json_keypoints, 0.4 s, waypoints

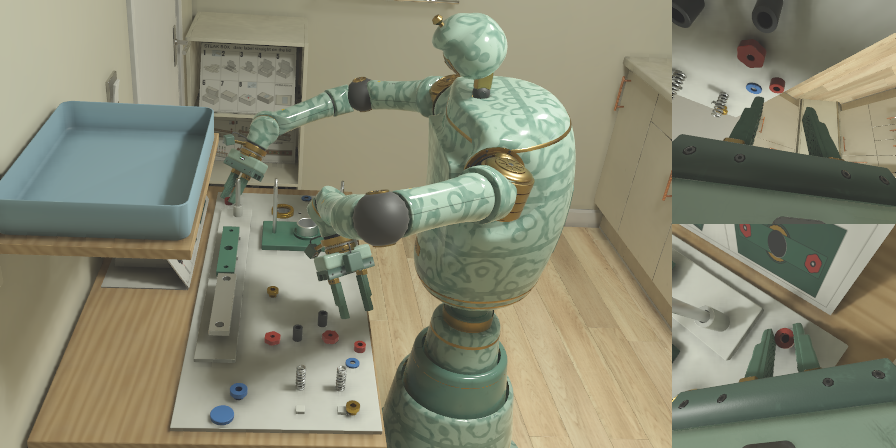R 615 -283 30, 43 44 -79, 71 -70 -1, 22. L 318 274 82, -29 48 -83, -85 -52 -1, 48. Base. Camera 474 1469 964, -7 -86 -50, -100 5 7
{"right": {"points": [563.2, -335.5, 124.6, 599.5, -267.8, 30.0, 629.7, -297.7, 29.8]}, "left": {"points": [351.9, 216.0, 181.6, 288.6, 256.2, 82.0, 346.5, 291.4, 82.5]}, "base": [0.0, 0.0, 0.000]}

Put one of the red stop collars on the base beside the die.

{"right": {"points": [563.0, -335.4, 124.7, 602.6, -271.0, 30.0, 626.5, -294.7, 29.9]}, "left": {"points": [345.0, 247.8, 174.0, 279.3, 295.1, 79.2, 338.0, 328.9, 79.5]}, "base": [-0.1, 0.0, 0.000]}
